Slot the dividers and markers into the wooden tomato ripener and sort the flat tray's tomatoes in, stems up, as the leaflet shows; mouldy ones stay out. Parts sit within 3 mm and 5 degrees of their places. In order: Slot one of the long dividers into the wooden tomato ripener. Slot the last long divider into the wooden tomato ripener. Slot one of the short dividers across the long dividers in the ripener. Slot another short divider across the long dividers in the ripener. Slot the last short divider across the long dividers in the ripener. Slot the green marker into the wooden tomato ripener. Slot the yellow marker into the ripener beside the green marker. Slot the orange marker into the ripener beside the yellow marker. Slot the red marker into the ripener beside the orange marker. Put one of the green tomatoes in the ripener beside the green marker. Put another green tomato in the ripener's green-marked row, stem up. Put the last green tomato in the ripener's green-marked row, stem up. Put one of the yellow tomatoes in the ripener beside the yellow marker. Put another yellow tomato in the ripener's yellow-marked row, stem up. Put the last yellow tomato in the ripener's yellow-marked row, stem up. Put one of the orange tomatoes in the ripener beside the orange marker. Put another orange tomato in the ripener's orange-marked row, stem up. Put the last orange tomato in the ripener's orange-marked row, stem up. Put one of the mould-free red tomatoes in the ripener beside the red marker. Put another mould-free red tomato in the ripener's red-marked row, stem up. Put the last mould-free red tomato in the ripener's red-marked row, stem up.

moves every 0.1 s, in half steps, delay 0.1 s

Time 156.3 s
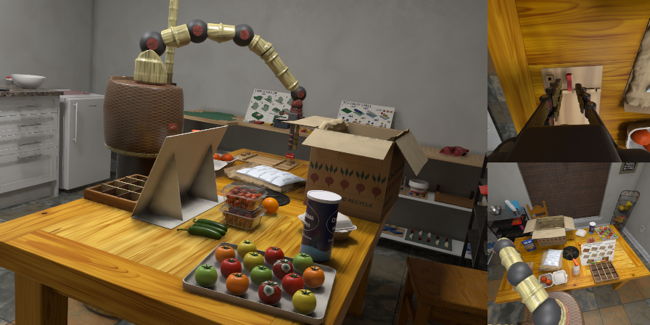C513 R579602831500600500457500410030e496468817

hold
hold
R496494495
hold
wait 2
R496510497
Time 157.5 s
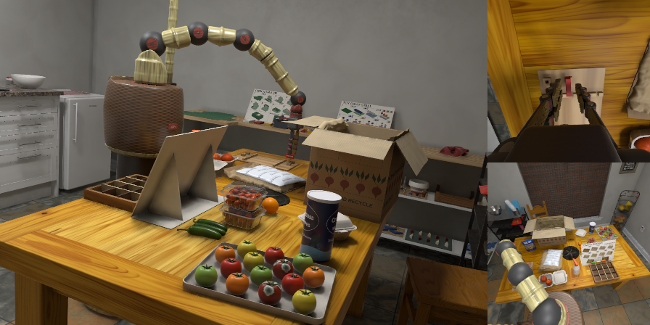C513 R579611830500600500458500409030e497475817

hold
R496498500
hold
R497496499500500500470
hold
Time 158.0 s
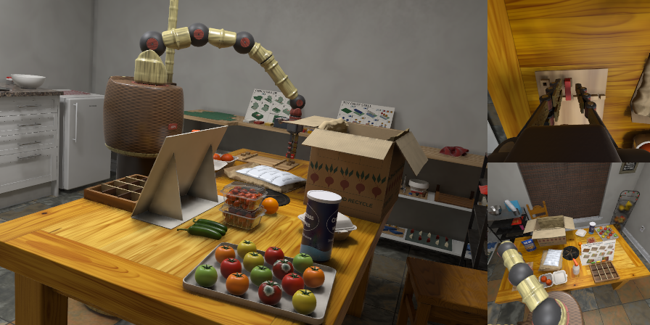C513 R579613830500600500458500409030e497477817

hold
hold
hold
hold
hold
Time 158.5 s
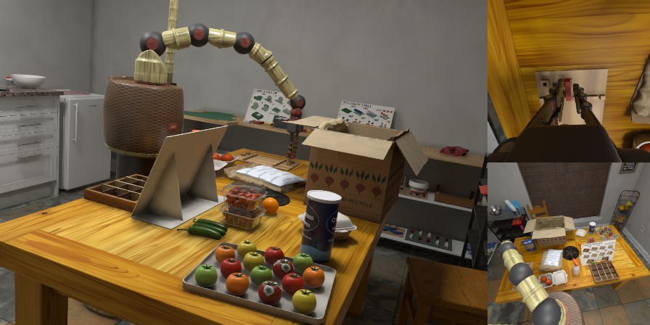C513 R579613829500600500458500409012e497477817

R496496500
hold
hold
hold
hold
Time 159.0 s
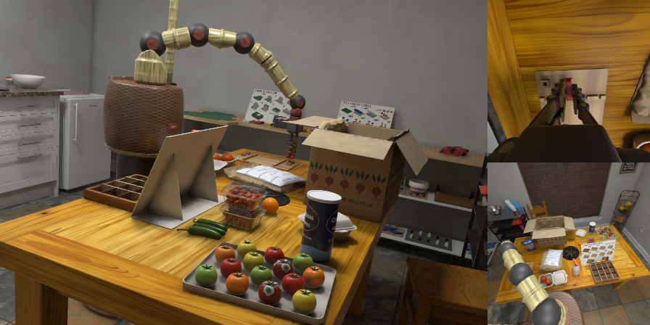C513 R579613830500600500458500409011e497477817

R497474499
R497452499
R497422499
R494406496
R489396486500502500500
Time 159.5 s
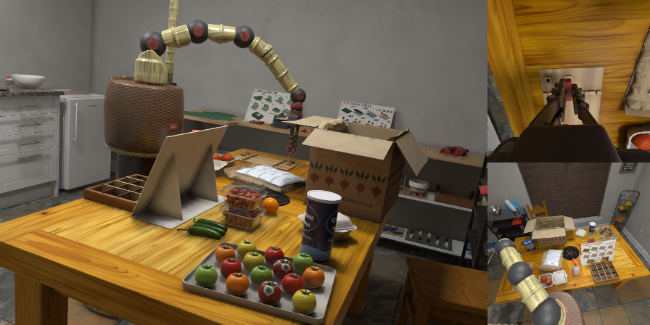C513 R579600829501600500458501409011e495465817

R476402469498506501500
R459422442499510503500
R446440422501516502500
R440454409501518502500
R438456408499518503500
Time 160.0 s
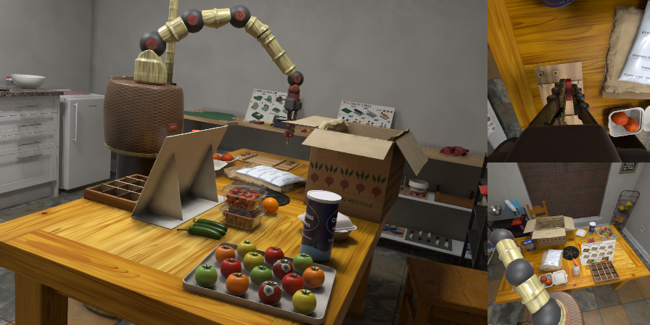C513 R569581814501600501449501414011e487443807

R436458409499518503500
R438460408498520501500
R438460408498520501500
R438460408499518503500
R438458408499518503500
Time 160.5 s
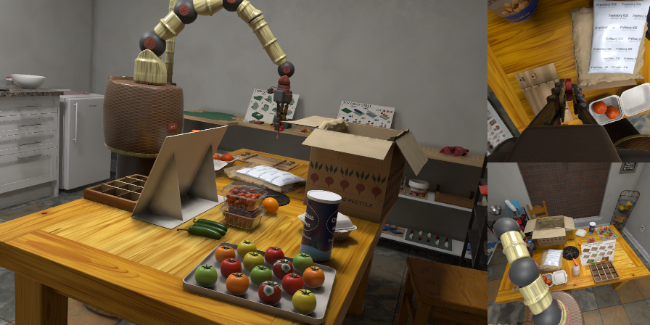C513 R553571789501600500435501424011e477427794

R437458406499518503500
R438458408498518501500
R438458408498520501500
R438462408498520501500
R437464406499518503500
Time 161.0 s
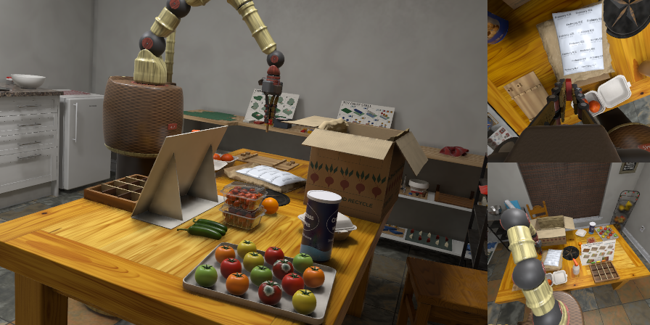C513 R537561765501600500423501437011e464416782

R436466404499518503500
R436468404499518503500
R436472404498518501500
R436474404498520501500
R436478404498520501500
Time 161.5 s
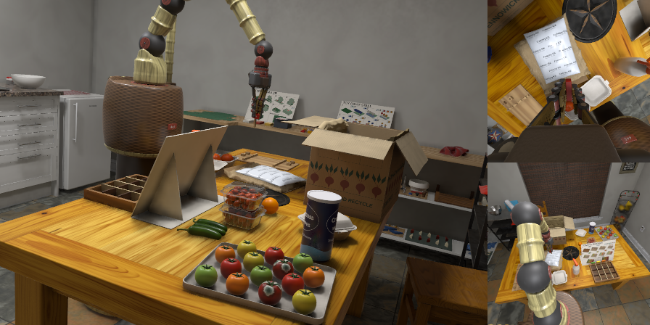C513 R520554740500600500413500451011e453409771

R435480403498518501500
R435484403500518500500
R435486403500518500500
R435490403498520501500
R436492400498520501500
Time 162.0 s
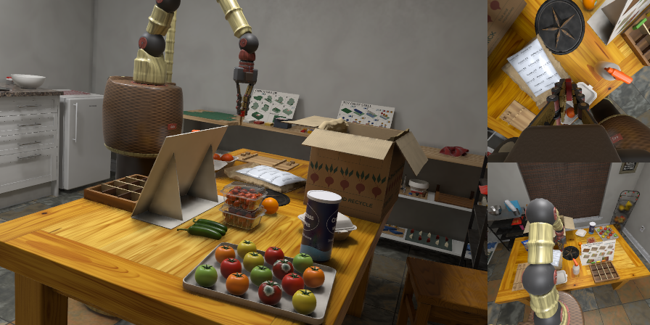C513 R503550715501600501406501467011e443407760

R434496401499518503500
R435498403499518503500
R435498403498518501500
R435498403498518501500
R434504405498518501500
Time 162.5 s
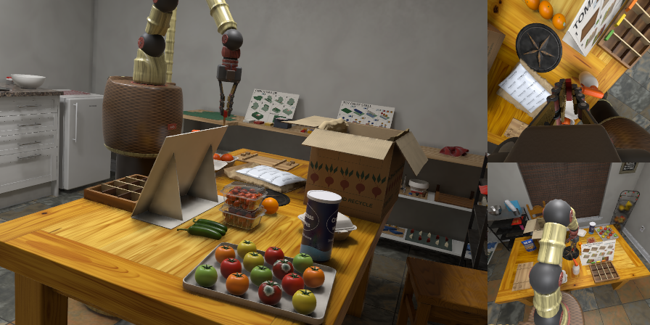C513 R486550689500600501401500483011e435410747

R436508404496518502500
R436512404496518502500
R439516405498520501500
R439522407498520501500
R439526407498518501500
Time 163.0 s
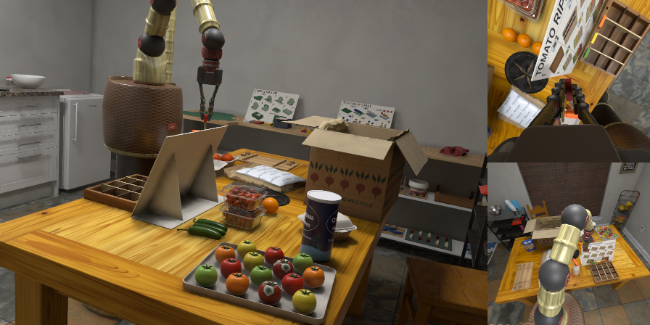C513 R470555663500600501400500500011e429417732

R438530410497518499500
R440534413497518499500
R441538415498518501500
R443542414496520502500
R446548415496520502500
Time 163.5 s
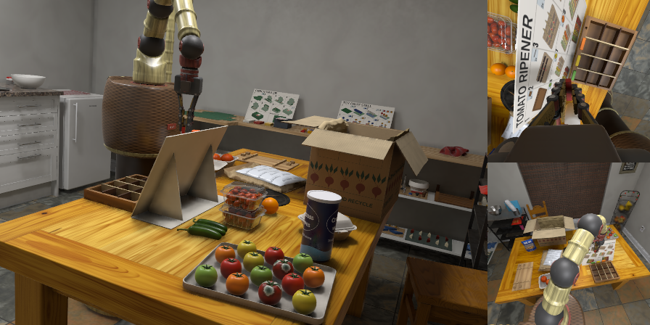C513 R453565639500600501402499517011e422431716

R446550417497518499500
R445552418497518499500
R445554418497518499500
R446556420496518502500
R450560424496518502500
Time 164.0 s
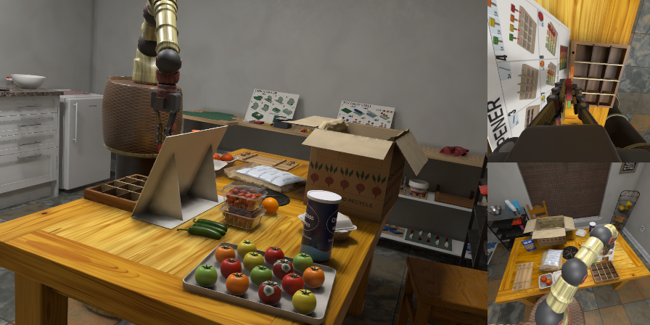C513 R439579616500600501406499534011e416453701

R458564436496516500500
R468570453497512499500
R480570472
R488566484
R495552494
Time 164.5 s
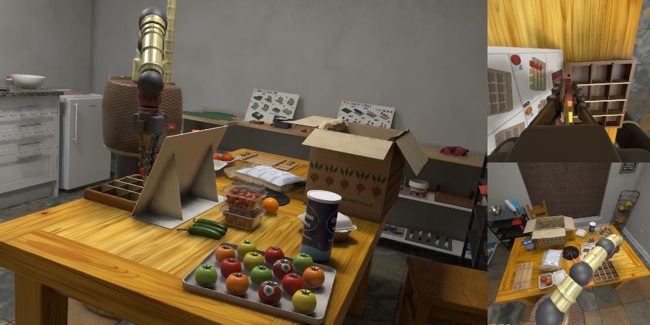C513 R431598604500600501409499542011e411476693

R500534500
R502514504
hold
hold
hold
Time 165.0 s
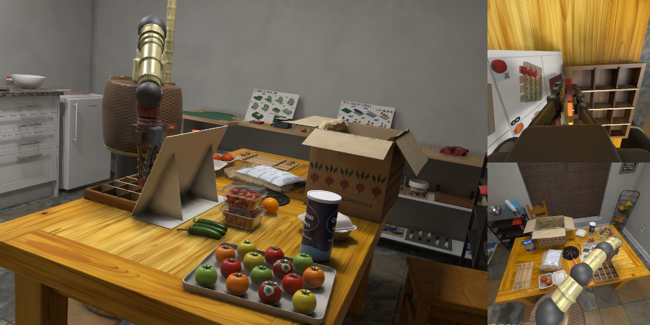C513 R431603603500600500409500542011e412480693

hold
hold
R500496504
R502496508
hold
Re506508495
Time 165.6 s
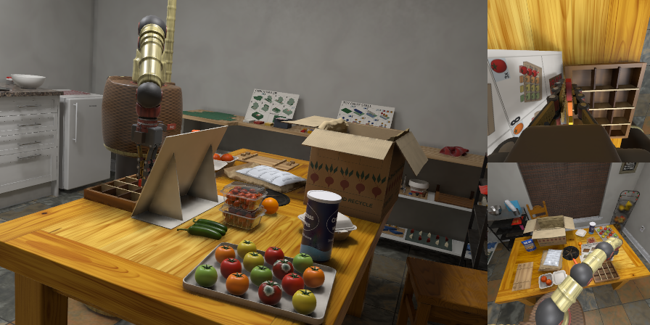C513 R431603604500600500409500542011e412479693

hold
hold
hold
hold
hold
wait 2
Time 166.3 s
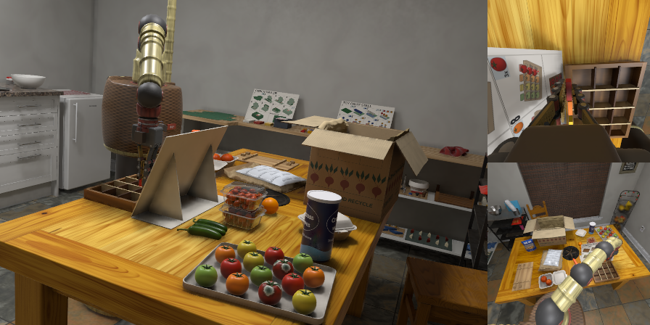C513 R431603604500600500409500542011e412479692

R497498504
R497504504
R497506504
R499508503
R499506503
R500506504
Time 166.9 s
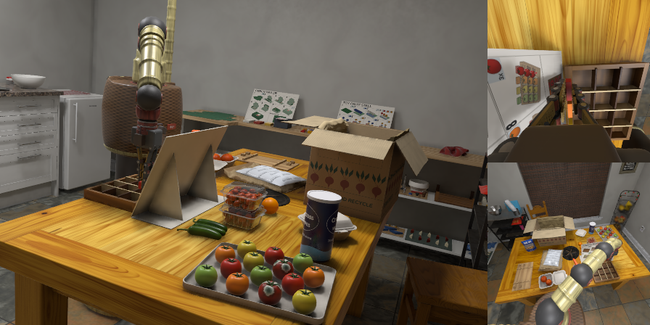C513 R431606604500600500409500542011e412481692

R500506504
R498508505
hold
hold
hold
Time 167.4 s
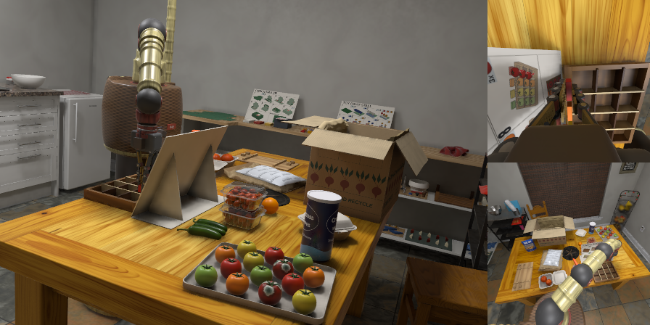C513 R431608604500600500409500542011e412483692

R500494504
R500496504
hold
R499498503
R499504503
R500508504
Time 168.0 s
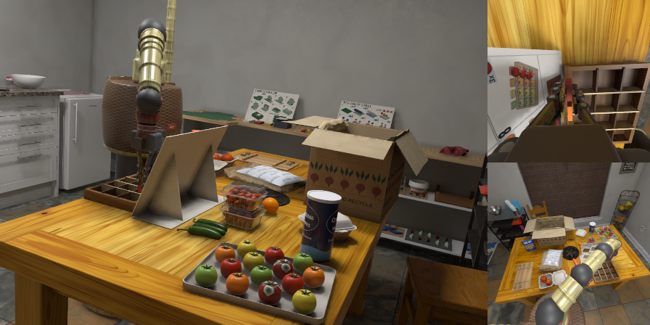C513 R431609604500600500409500542011e412484692

R500508504
R500506504
R500504504
R500502504498502501519
hold
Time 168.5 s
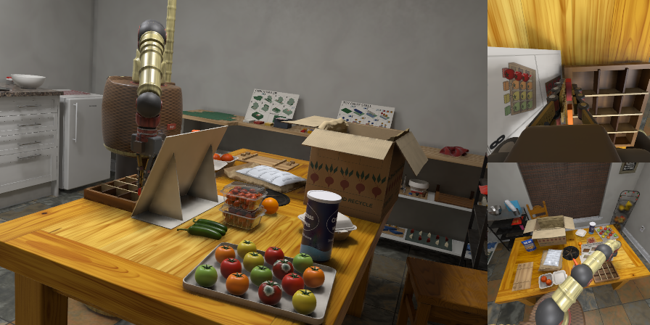C513 R431611604499600500409499542011e412486692

R499498503500500500500
hold
hold
hold
hold
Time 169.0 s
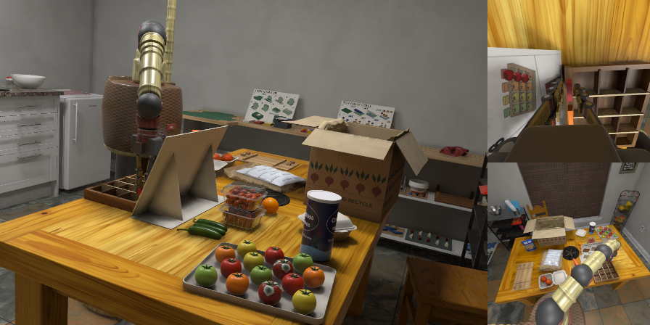C513 R431612604499600500409499542030e412486692

R498494505
hold
hold
hold
R500476504
R499452503
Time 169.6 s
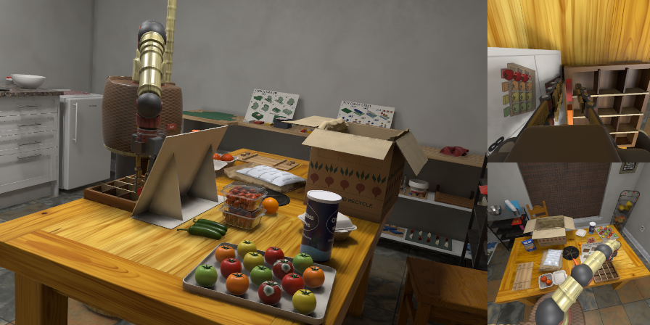C513 R431611604499600500409499542030e412485692

R496424502
R491408504500498500500
R479394502500484500500
R467392500502470499532
R459392498502464499500
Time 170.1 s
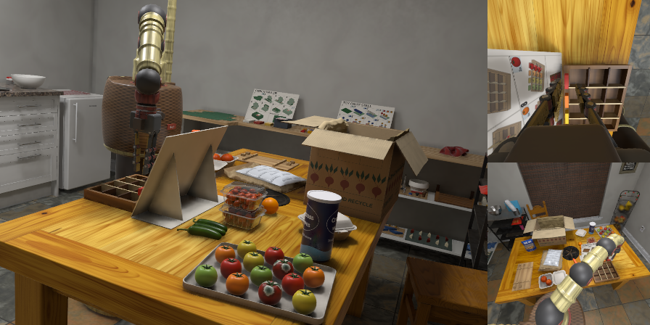C513 R427587604500600499405500532030e409465694

R456396497502464499500
R461406497500466500500
R467420500502472499500
R479442502502480499500
R485462501500488500500
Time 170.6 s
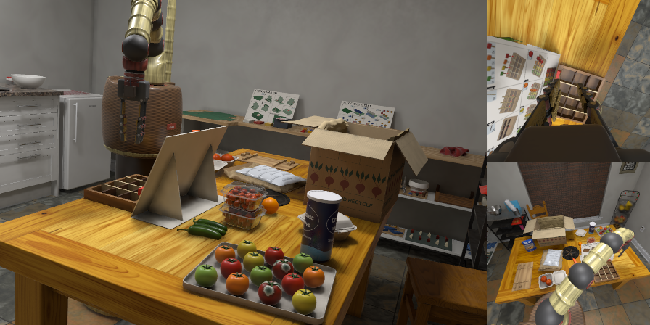C513 R418565602501600499400501505045e403451698

R493482503501494502500
hold
hold
hold
hold
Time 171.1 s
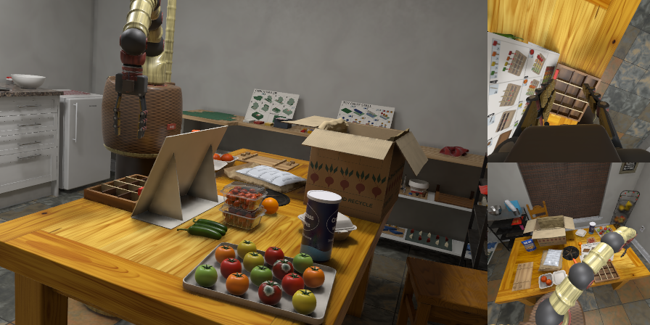C513 R417564602500600500400500503062e403451698

hold
B499498502
R499496503 B498496503
B497495504
B496493505
B495492506
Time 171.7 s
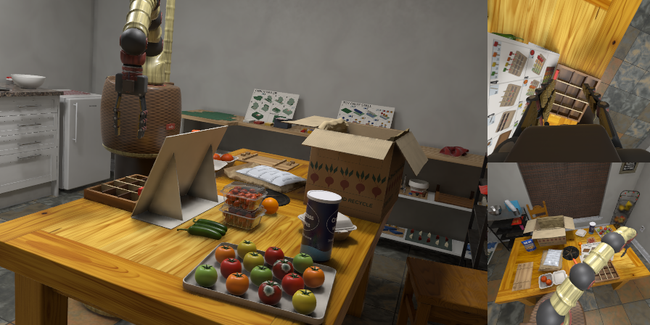C513 R417564602500600500400500502062e402451697

B494490507
B493489508
B492487509
B492486510
B491484511
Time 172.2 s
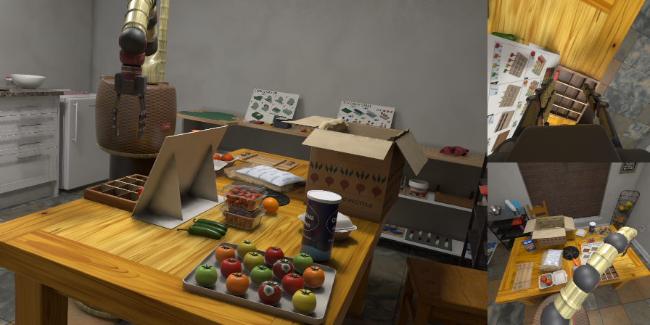C513 R417564600500600500400500499062e399451695

B490482512
B489481513
B489480514
B488478515
B487477516
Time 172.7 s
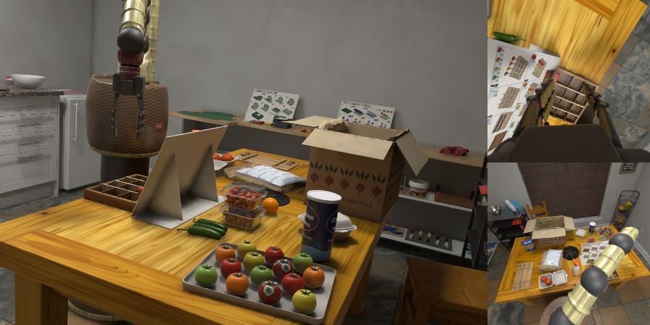C513 R416564596500600500400500494062e394451690

B486476517
B485474518
B485473519
B484472520
B483470521
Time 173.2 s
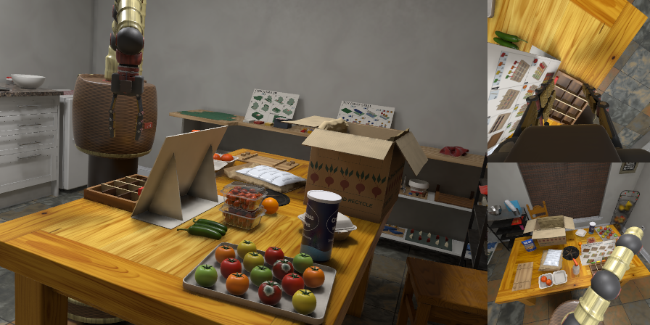C513 R416564591500600500401500487062e388451684

B483469522
B482468523
B481467523
B481466524
B480465525
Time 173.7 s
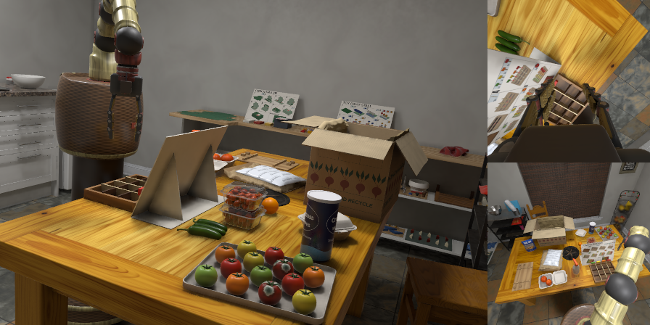C513 R417564586500600500402500479062e381451675

B480463525
B479462526
B479462527
B478461528
B478460528
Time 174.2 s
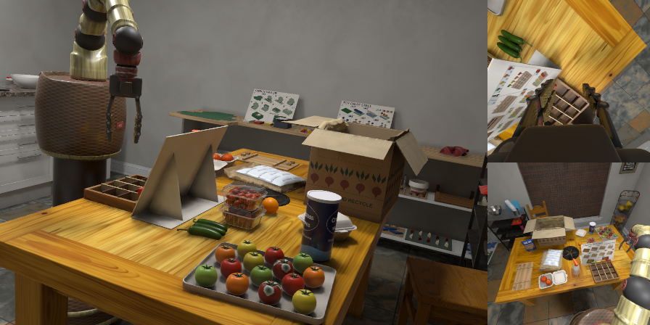C513 R418564579500600500405500469062e373451664

B477459529
B477458529
B476457530
B476456530
B476456531
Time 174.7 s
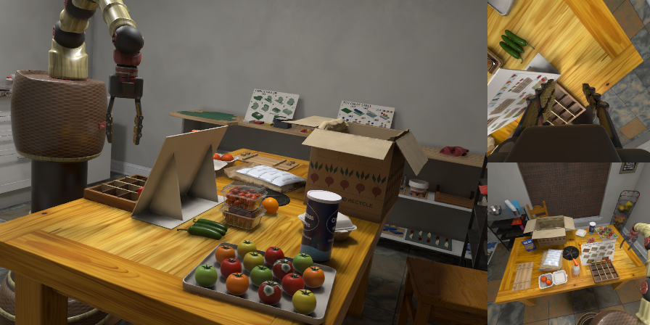C513 R420564572500600500409500459062e366451652

B476456531
B475455531
B475454532
B475454532
B474453532
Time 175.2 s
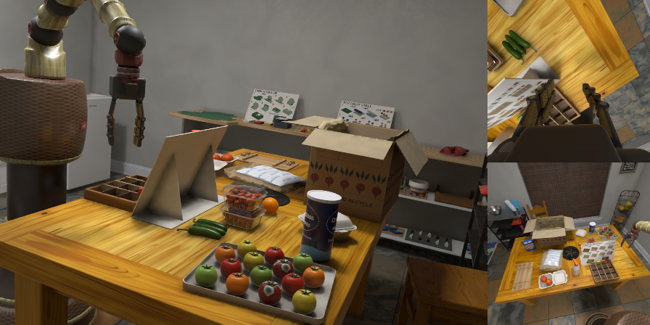C513 R424564564500600500414500449062e361451637

B474453533
B474453533
B474453533
B474452534
B474452534
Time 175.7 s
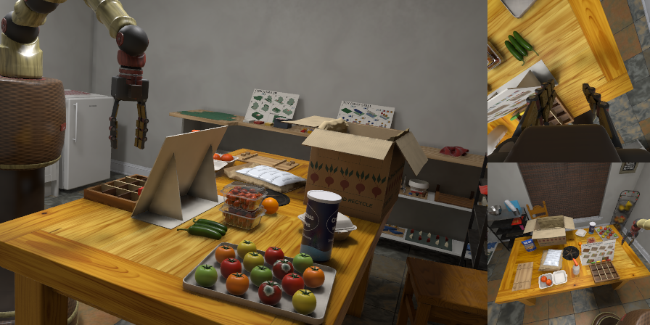C513 R428564557500600500421500438062e356451622

B474452533
B474452533
B474452533
B473452534
B473452534
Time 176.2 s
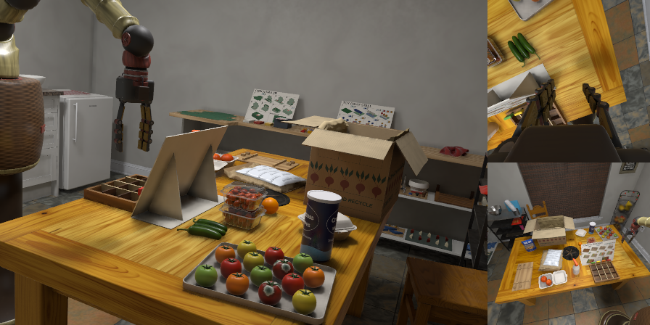C513 R433564550500600500429500429062e354451606

B474452533
B474453533
B474453533
B475453533
B475453532
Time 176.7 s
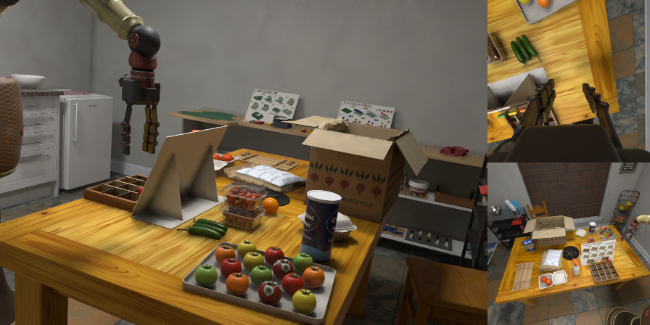C513 R439564544500600500439500421062e354451590

B475454532
B475455532
B475455531
B475455531
B476456531
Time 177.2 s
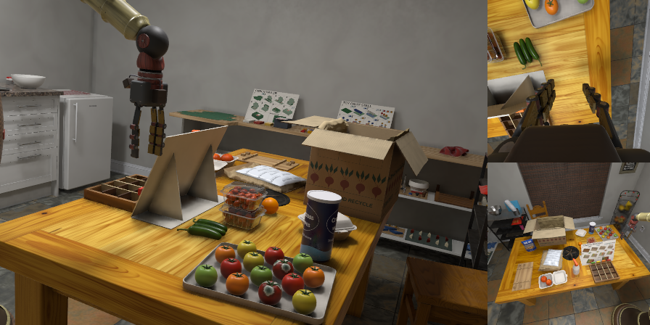C513 R445564539500600500448500414062e355451574

B476457530
B477458530
B477458529
B477459528
B478460528
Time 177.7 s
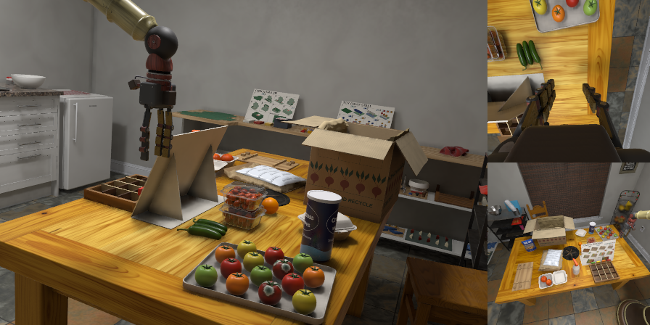C513 R452564535500600500458500409062e358451560

B479461528
B479461527
B479463526
B480464525
B480465525
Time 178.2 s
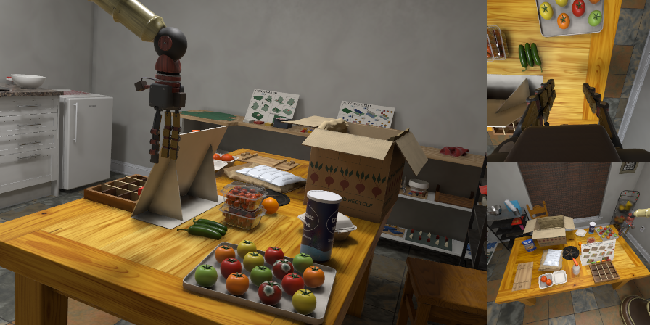C513 R458564532500600500467500406062e362451548

B481466524
B482467523
B482468522
B482469522
B483471521
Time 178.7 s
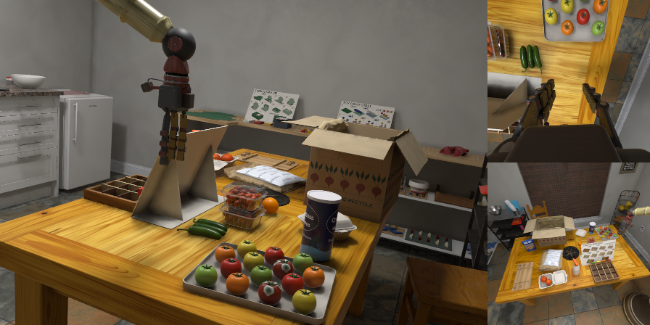C513 R463564530500600500475500403062e367451537

B485472520
B485473518
B486474518
B486476517
B487477516
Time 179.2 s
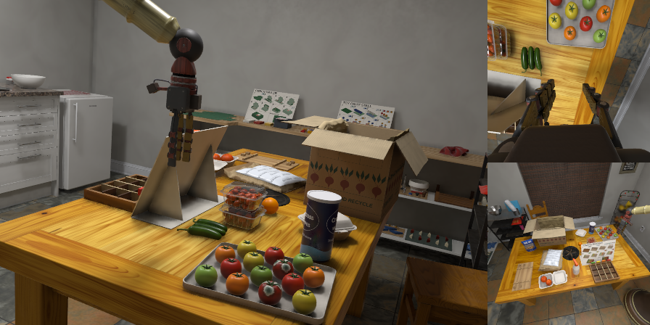C513 R468564528500600500482500402062e371451529

B488479515
B489480514
B489482513
B490483512
B491484511
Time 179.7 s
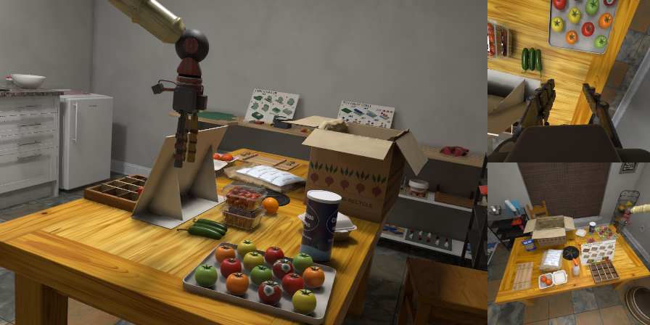C513 R471564527500600500487500401062e374451524

B492486510
B493488509
B494489508
B495490507
B495492505
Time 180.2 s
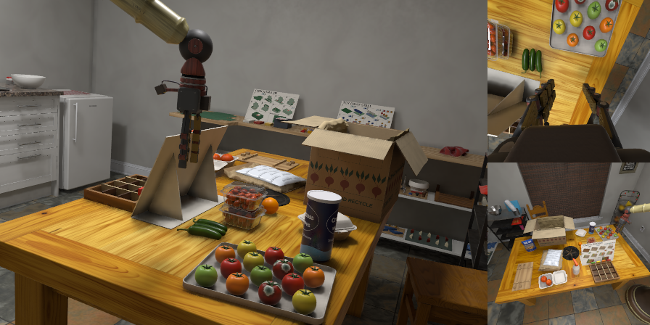C513 R473564527500600500490500400062e377451520

B496494504
B497495504
B498496503
hold
B499498500
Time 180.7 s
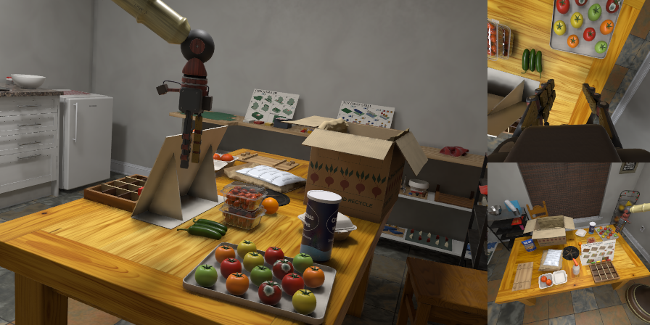C513 R474564527500600500491500400062e378451519

B498492500
B496483500
B494474500
B491467500
B489461500
